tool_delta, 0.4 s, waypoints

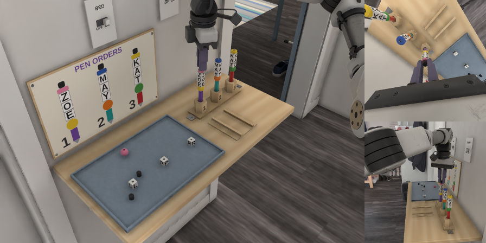R 52 498 835, 0 100 0, 22 0 -97, 12. Camera 670, 0 65 76, 100 1 0

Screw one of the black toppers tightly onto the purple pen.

R499500502500500608497
